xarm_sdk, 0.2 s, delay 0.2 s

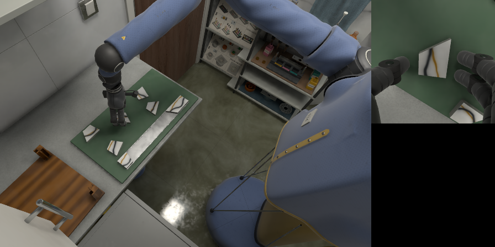R 822 88 57, -1 0 -100, -44 90 0, 67, tips 0 -46 176, 15 44 178, -15 44 178. Base. Camera 388 507 985, 15 -47 -87, -90 -44 8
arm.set_servo_cartesian([822.2, 88.4, 57.3, 179.8, -0.6, -154.1])
arm.set_gripper_position(376)
arm.move_thumb(0.0, -45.9, 176.4)
arm.move_index(15.2, 43.9, 178.1)
arm.move_middle(-15.2, 44.0, 177.9)
base.move(0.0, 0.0, 0.0)

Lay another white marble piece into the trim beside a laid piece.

arm.set_servo_cartesian([825.7, 90.9, 51.4, 180.0, 0.0, -155.0])
arm.set_gripper_position(363)
arm.move_thumb(0.0, -43.9, 176.4)
arm.move_index(15.2, 41.9, 178.0)
arm.move_middle(-15.2, 43.0, 177.9)
base.move(0.0, 0.1, 0.0)
